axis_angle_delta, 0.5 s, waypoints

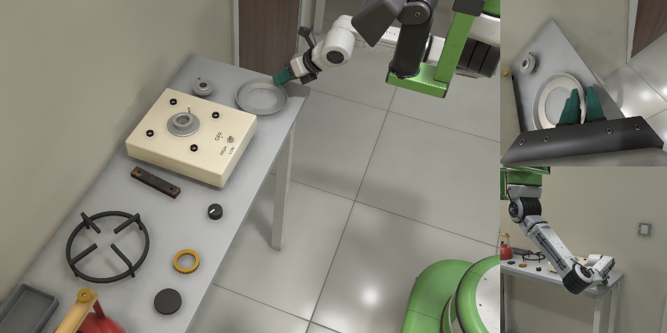R 792 -211 27, 68 -1 -73, -37 -87 -33, 16. Base. Camera 402 950 1109, 24 -59 -77, -92 -39 1

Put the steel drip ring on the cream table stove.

position: 0.1 0.1 -0.4; rotation: -0.49 0.21 -0.84 0.1; gripper: 0.0
base: 0.0 0.0 0.0
